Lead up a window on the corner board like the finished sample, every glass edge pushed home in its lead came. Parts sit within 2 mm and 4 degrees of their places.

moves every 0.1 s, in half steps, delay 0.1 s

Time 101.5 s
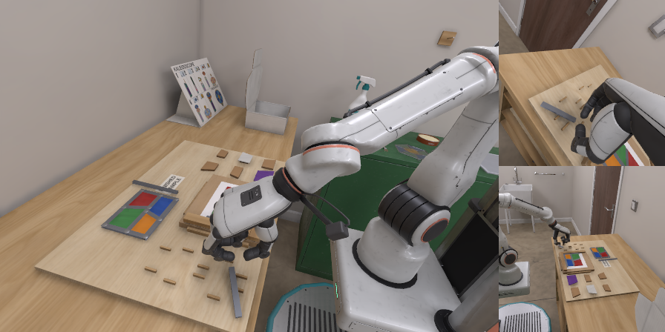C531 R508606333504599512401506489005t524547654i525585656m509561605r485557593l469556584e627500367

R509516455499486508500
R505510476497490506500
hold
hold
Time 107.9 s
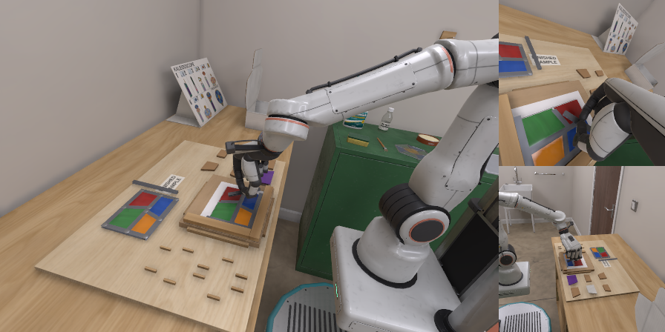C531 R510605389505600496463506593000t524555654i527578656m509563592r485560582l469559575e619498361

R504500551502538502500
R503502543502536500500
R502506536502536500500
R503514528500538502500
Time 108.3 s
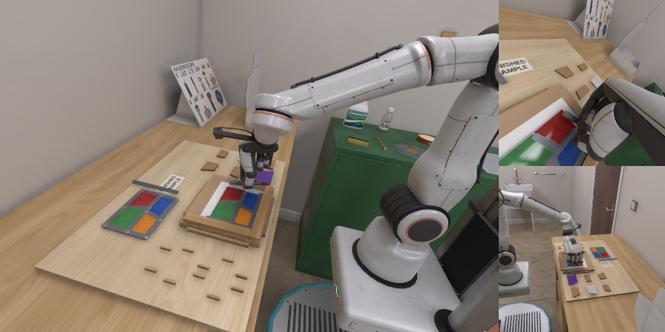C531 R510605401502600495494505600000t524555654i527578656m509563592r485560582l469559575e612498361

R503520523500538502500
R502522516502532502500
R501520510502526500500
R502516504500514500500
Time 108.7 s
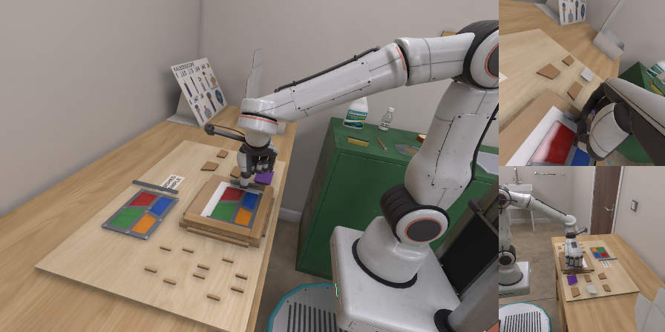C531 R511609405499600495518505598000t524555654i527578656m509563592r485560582l469559575e603498362

R500512500
R502506500
R502502500
R502500500
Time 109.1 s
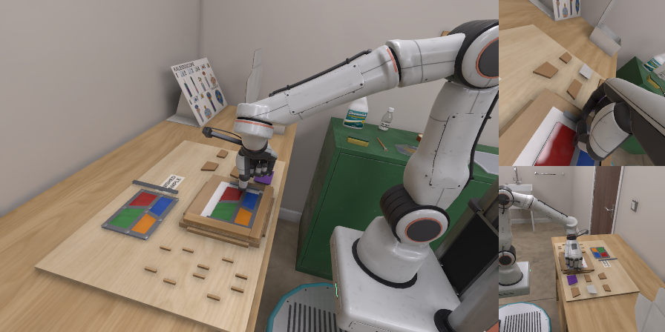C531 R510611405498600495524505597000t524555654i527578656m509563592r485560582l469559575e600499363

hold
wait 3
R502500498
hold
hold
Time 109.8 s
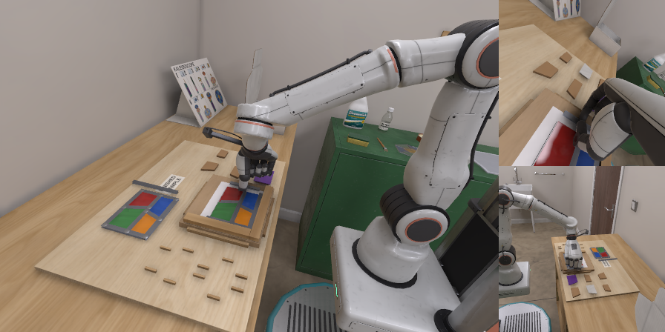C531 R511612405498600495524505597000t524555654i527578655m509563592r485560582l469559575e600499363

hold
Rt500502500m500500501
Rt500498500i499503500m500498504r500499503l501499502
R500498500t500494501i499507501m500499511r500499505l501497505
Rt500493501i499508501m500501508r501497507l501496507
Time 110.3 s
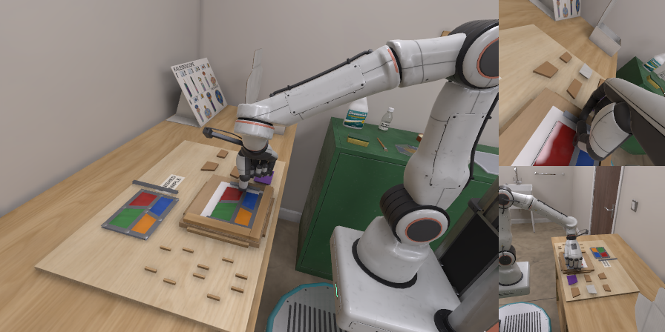C531 R511611405498600495524505597000t524554654i526579655m509561595r486559584l469558576e600499363

Rt500494501m500501506r501496506l501498507
Rt500497500m500500503r500498504
Rt500499500m500500503r500500503
Rm500500502
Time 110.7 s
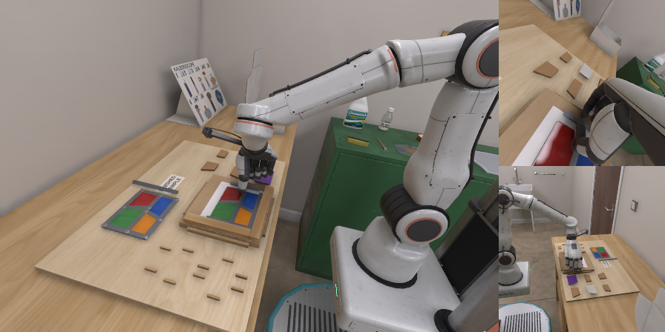C531 R511611405498600495524505597005t524547655i525586656m509562603r486555591l470555584e600499363

R504500500494502501500r500501502
R504498500483500504500
R504496502475500505500r499501501
R506496503473500507500
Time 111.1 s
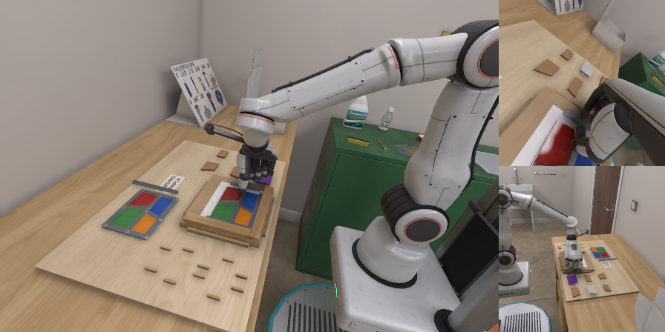C531 R511611405497599487524514596006t524547655i525586656m509562605r486556593l470555584e601499363

R504498496479500506500
R502498486
R497500477
R495500475i499500501
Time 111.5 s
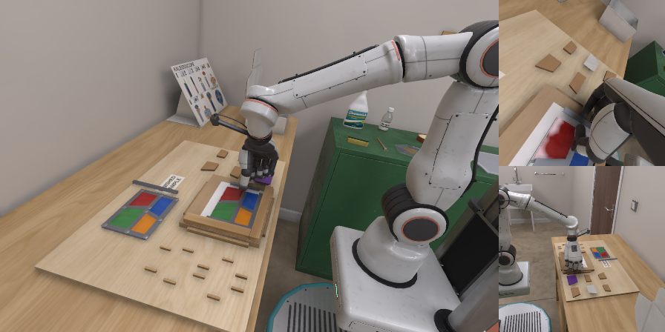C531 R511611402494597475523526594005t524547655i525586656m509562605r486557594l470555584e604498363

R498500480
R500500486
R501502488
R503502488
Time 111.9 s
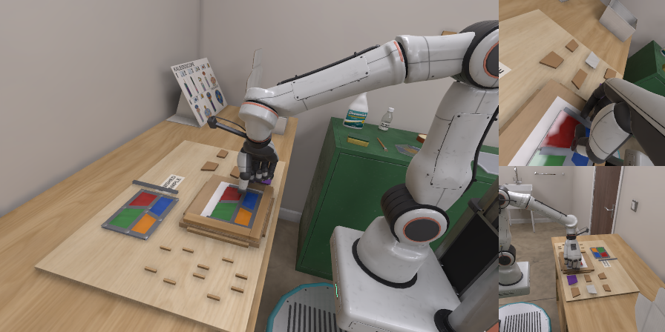C531 R510611398494597476523525594005t524547655i525586657m509562605r486557594l470555584e604498363

R503502490
hold
R500502502
R497502508
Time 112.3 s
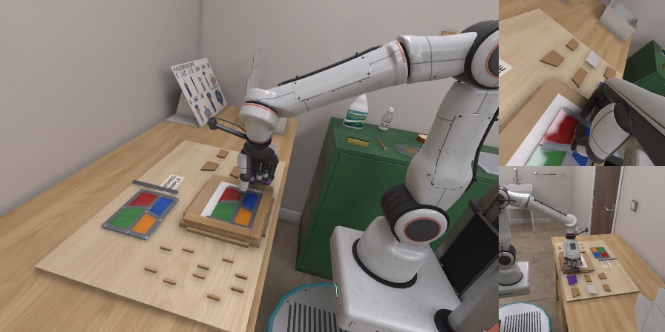C531 R510611397494597476523525594005t524547655i525586657m509562605r486557594l470555584e605498362

R484502514
R466500518
R464500512
R480502498
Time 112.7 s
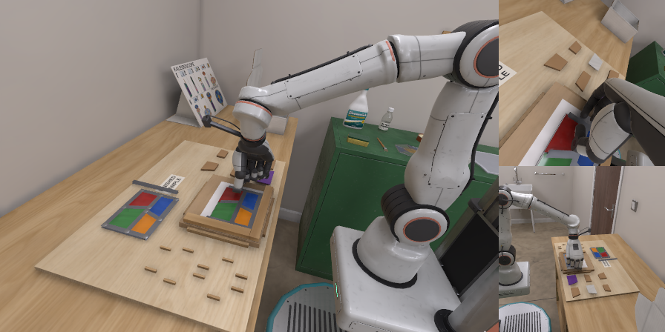C531 R506611399494597475523525594005t524547655i525585657m509562605r486557594l470555584e601499363

R495500489i499501500
hold
R502498498
R504492504i500501500
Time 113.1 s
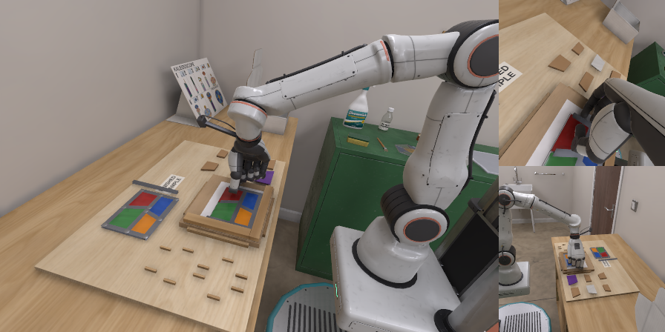C531 R504611398494597476523525594006t524547655i525586656m509562605r486557594l470555584e598499364

R503484508
R503474508i500499500
R503476506i500499500
hold
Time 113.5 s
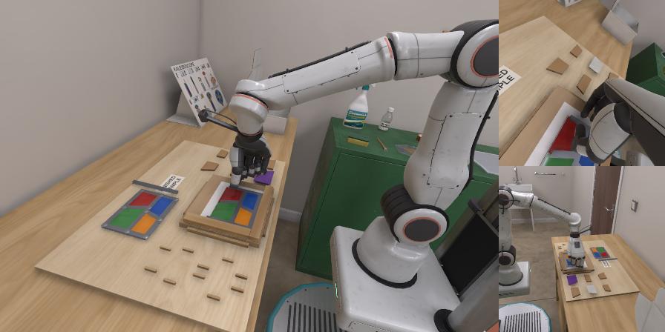C531 R504607400493597475523525594006t524547655i525586657m509562605r486557594l470555584e600499364

hold
R500500500
hold
R506496499
R517494496
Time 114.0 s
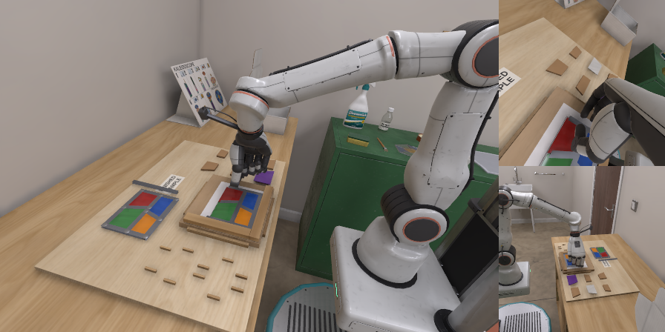C531 R504606400494597475523525594006t524547655i525586657m509562605r486557594l470555584e600499363

R531498493
R545508491
R547516491
R535518494
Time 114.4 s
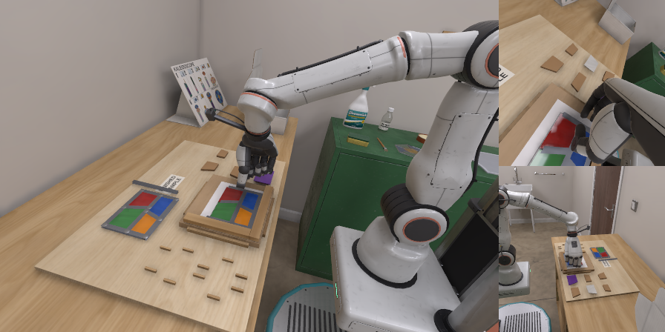C531 R510607398494597475523525594006t524547655i525586657m509562605r486557594l470555584e606498362

R517516496
R506516499
R502510498
R504504496
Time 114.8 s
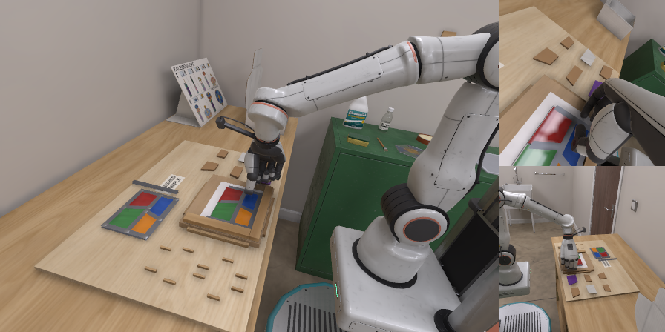C531 R515610397493597475523525594006t524547655i525586657m509562605r486557594l470555584e609498362

R507500493
R507500491
R505500491
R505500492
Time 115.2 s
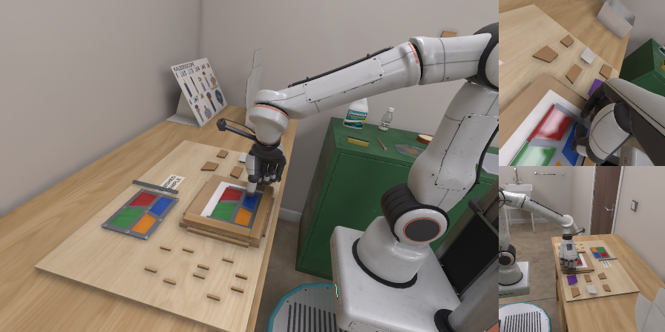C531 R516611396494597476523525594005t524547655i525586656m509562605r486557594l470555584e610498361

R505500494
hold
R502498500
R502492504
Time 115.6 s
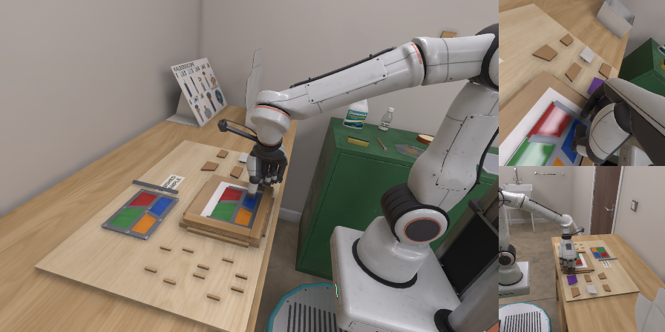C531 R517611395494597476523525594006t524547655i525587656m509562605r486557594l470555584e611498361

R501484506
R503476508
R503476506
hold
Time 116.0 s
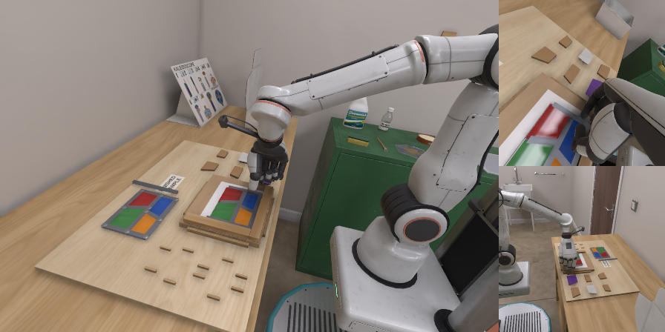C531 R517608396494597475523525594006t524547655i525586657m509562605r486557594l470555584e612498361

hold
hold
hold
R500504502
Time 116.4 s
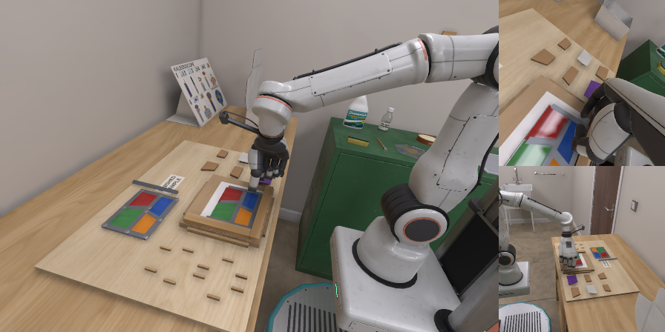C531 R517606396494597475523525594006t524547655i525586657m509562605r486557594l470555584e613498361

R500510504
R500516504
R500516504
R502514502
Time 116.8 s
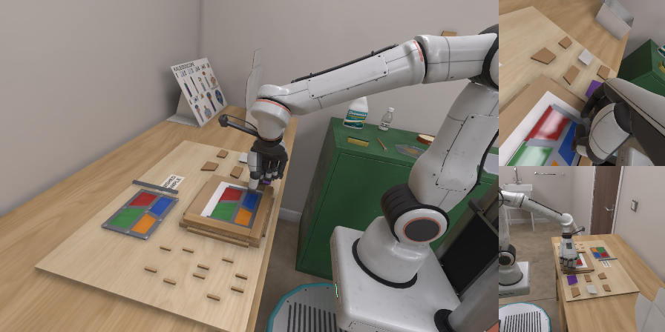C531 R517609397494597475523526594006t524547655i525586657m509562605r486557594l470555584e612498361

R502512500
R500508496
R499502492
R499500490
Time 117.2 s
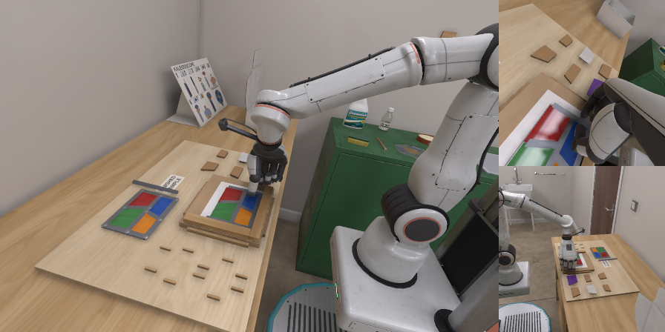C531 R517611397494597475523525594005t524547655i525586656m509562605r486557594l470555584e611498361

R499500488
hold
hold
R502496502
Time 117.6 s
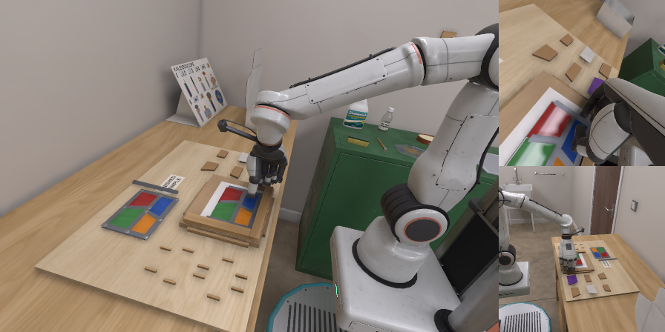C531 R517611395494597476523525594006t524547655i525587656m509562605r486557594l470555584e611498361

R501488506
R503478508
R503474506
R502482504
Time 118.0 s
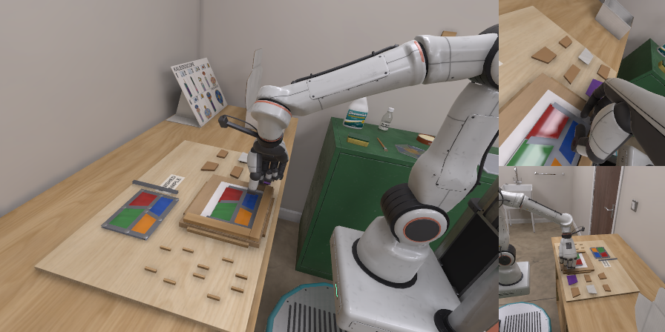C531 R517608396494597475523525594006t524547655i525586657m509562605r486557594l470555584e612498361

hold
hold
hold
R486496498
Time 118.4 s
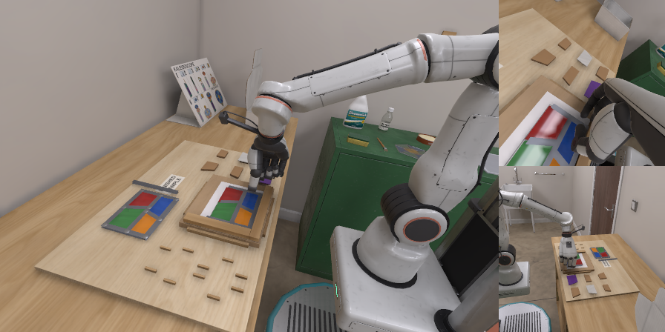C531 R517606396494597475523525594006t524547655i525586657m509562605r486557594l470555584e613498361

R468492498502500500500
R440492499504500498500
R413496500506500499500
R399500501506498499500
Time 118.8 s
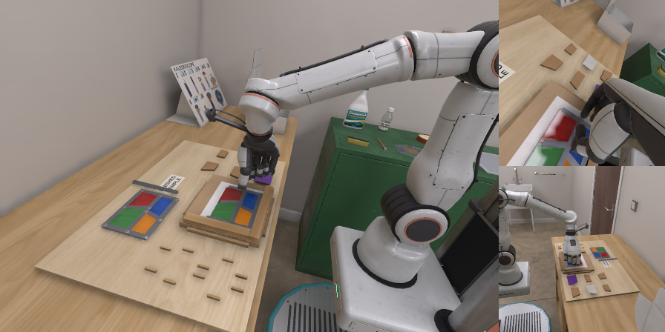C531 R508605396494597478524523594006t524547655i525586657m509562605r486557594l470555584e606498362

R394500498504498498500
R396500498504500500500
R396500498506500503500
R395500500506500503500
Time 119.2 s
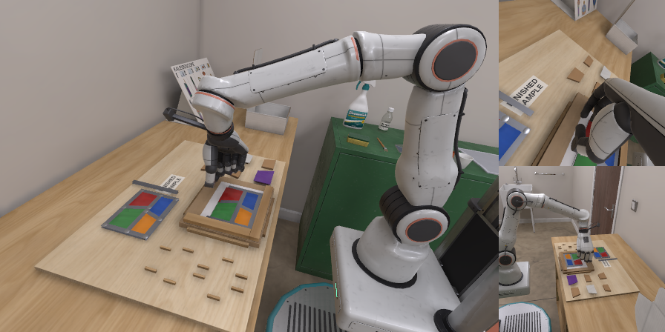C531 R487605396497598481523519595006t524547655i525586657m509562605r486557594l470555584e584502364

R395500500506500501500
R395508500506500501500
R399514501506498503500
R409518500504498502500
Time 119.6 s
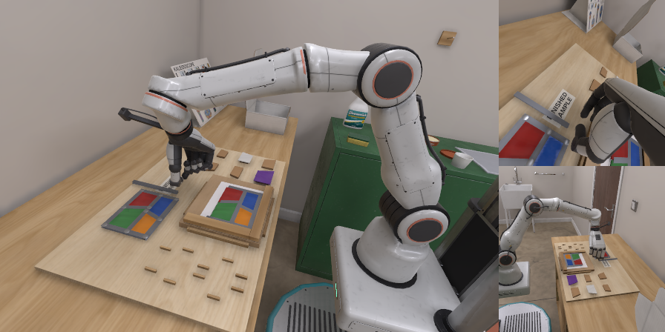C531 R461607396498599486524514596006t524547655i525586657m509562605r486557594l470555584e563512365

R422516499504500502500
R446514500504500502500
R468510500504500502500
R486504502
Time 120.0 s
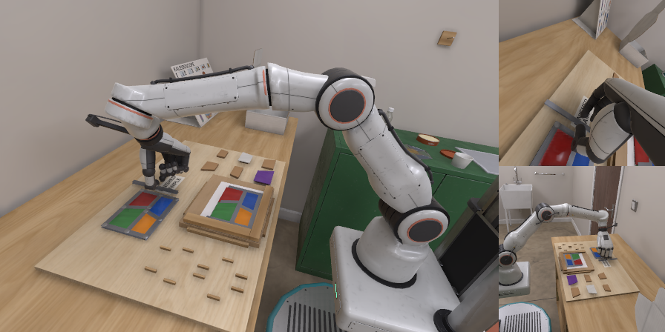C531 R446611396499599489523511597006t524547655i525586657m509562605r486557594l470555584e547525365

hold
hold
hold
hold
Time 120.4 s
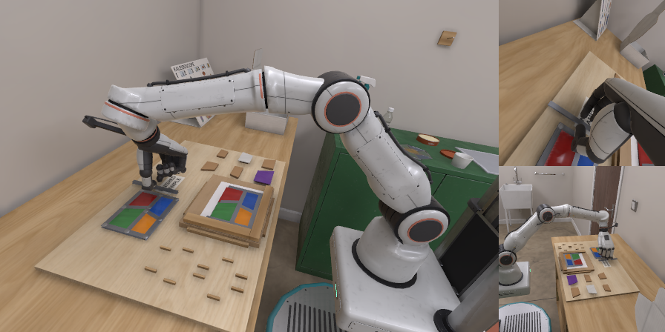C531 R445611396498599490523510597006t524547655i525586657m509562605r486557594l470555584e546526365

hold
hold
R504496502
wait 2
R502500500
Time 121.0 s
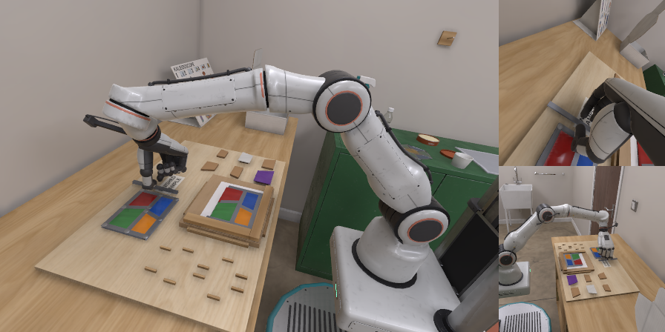C531 R445611397497599490523511597006t524547655i525586657m509562605r486557594l470555584e546526365

hold
R495508508
R490518513
R490524513
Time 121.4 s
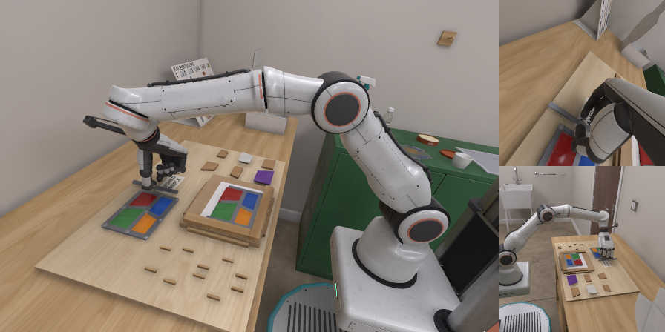C531 R444612397498599490523510597006t524547655i525586657m509562605r486557594l470555584e546527365

R495520509
R497514506
R500510502
R502506500
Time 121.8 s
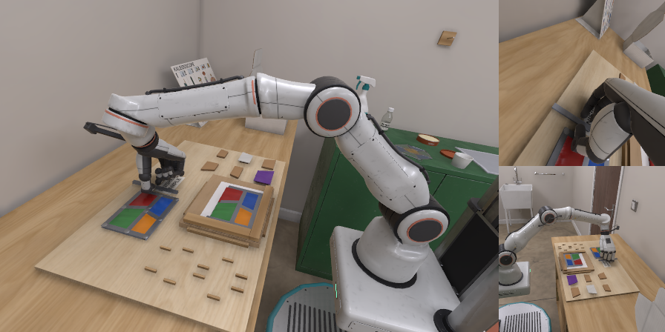C531 R443616399498599490523511597005t524547655i525586656m509562605r486557594l470555584e543529366

hold
hold
Rt500503500i500499501
Rt500505500i500497501
hold
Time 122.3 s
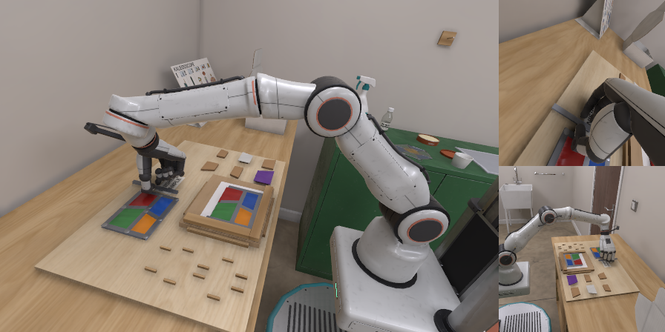C531 R443617399497599490523510597003t524549655i525585656m509562605r486557594l470555584e543529366

Rt500504500i500496501
Rt500503500i500496501
Rt500498500i500496501
Rt500499499i500501500
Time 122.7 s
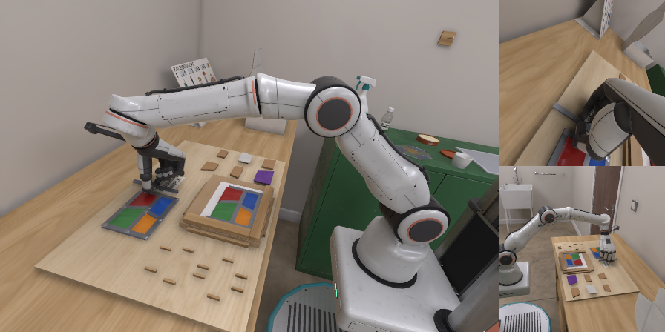C531 R443617400497599490523510597000t524552655i526580656m509562605r486557594l470555584e543529366

Rt500502498i500499499m500500499r500501498l500500499
R502504496t501505498i501498499m500499495r500500496l501500496
R502498496r500500496
R502492498m500500495r500500496l501501496
R502484498t500502500i500497499m500500495r500500496l501501496
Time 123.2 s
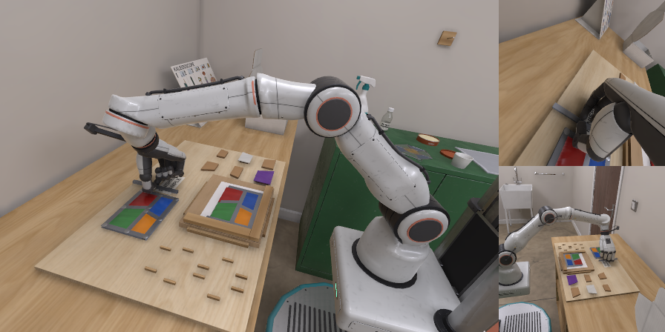C531 R443617399497599490523510597000t525553654i526580655m509561602r486557591l470555582e543529366

R502478500r500501496
R502474500t500502500m500500496r500501496l500501497
R504476500t500502499i500498500m500501496r500501497l500501497
R504484500r500501497l500501498
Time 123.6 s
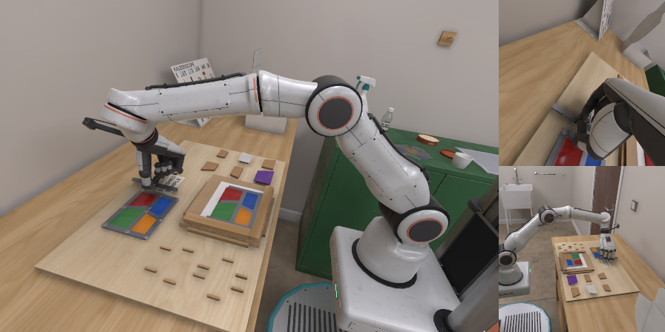C531 R443614399497599490523511597000t525555654i526578655m509561596r486557586l470556577e544529366

Rt500503499m500502498r499502498l500501498
Ri500497499
Rr499502499
R502496500500498500500
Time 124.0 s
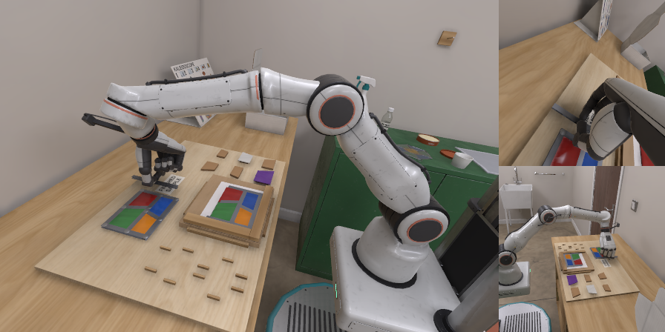C531 R443611399498599490523511597000t525555654i526578656m509563592r486559582l469558574e544528366

R504488500502488500500
R508478499502478500500
R515472496502470500500
R521472496502466500500
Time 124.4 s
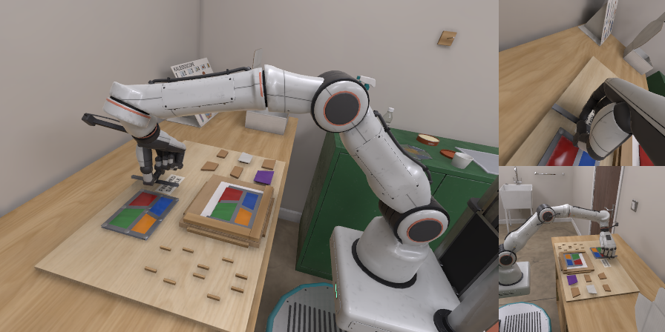C531 R444609399499600490515510598000t525555654i526578656m509563592r485560582l469558574e547525366

R529480495500464500500
R535488492500466502500
R543494491502466502500
R550496487502464502500
